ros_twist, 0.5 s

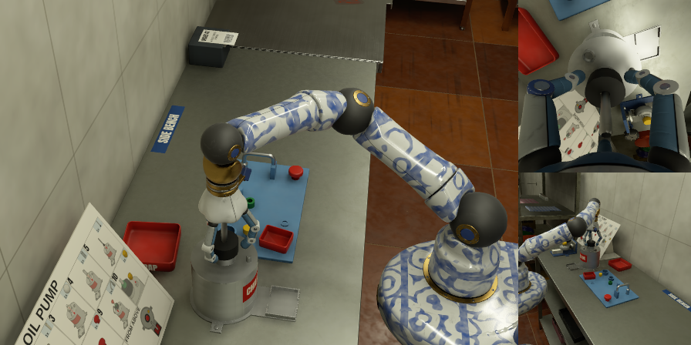R 560 123 166, -1 0 -100, -67 74 1, 65, tips 0 -40 147, 35 21 146, -35 20 147. Base. Camera 374 1039 1159, 10 -75 -65, -99 -15 2

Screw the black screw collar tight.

twist: {linear: {x: 0.001, y: 0.002, z: 0.000}, angular: {x: 0.02, y: 0.00, z: 1.90}}
gripper: {position: 0.056}
thumb: {thumb_x: 0.000, thumb_y: 0.010, thumb_z: 0.000}
index: {index_x: -0.009, index_y: -0.006, index_z: 0.002}
middle: {middle_x: 0.010, middle_y: -0.006, middle_z: 0.000}
cmd_vel: {linear: {x: 0.000, y: 0.000}, angular: {z: 0.000}}
